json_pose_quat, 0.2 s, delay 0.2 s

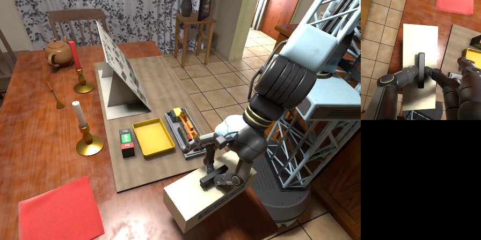R 534 441 177, 33 11 -94, 48 -87 6, 9, tips 0 -17 175, 30 97 176, 0 15 177, -30 96 176. Camera 681 741 648, -10 -72 -68, -100 7 7
{"arm": {"position": [0.534, 0.441, 0.177], "rotation": [0.013, -0.952, -0.252, -0.175], "gripper": 0.009, "thumb": [0.000, -0.017, 0.175], "index": [0.030, 0.097, 0.176], "middle": [0.000, 0.015, 0.177], "ring": [-0.030, 0.096, 0.176]}}

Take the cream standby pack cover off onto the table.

{"arm": {"position": [0.533, 0.454, 0.114], "rotation": [-0.005, -0.973, -0.146, -0.178], "gripper": 0.000, "thumb": [0.000, 0.014, 0.158], "index": [0.030, 0.098, 0.176], "middle": [0.000, -0.033, 0.146]}}
